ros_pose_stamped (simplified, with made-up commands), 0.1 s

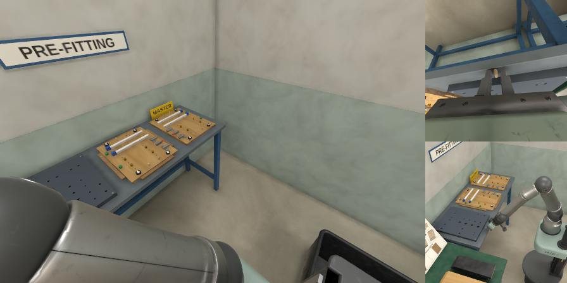R 518 186 -3, 57 -10 -82, 18 98 0, 17. Base. Camera -14 84 609, 49 -60 -63, -78 -63 0
pose: {position: {x: 0.5184, y: 0.1860, z: -0.0025}, orientation: {x: 0.084, y: 0.950, z: -0.027, w: 0.300}}
gripper: {position: 0.0170}
base: {forward: 0.0000, left: 0.0000, turn_left: 0.000}

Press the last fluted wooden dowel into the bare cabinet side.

pose: {position: {x: 0.5183, y: 0.1862, z: -0.0040}, orientation: {x: 0.084, y: 0.950, z: -0.027, w: 0.300}}
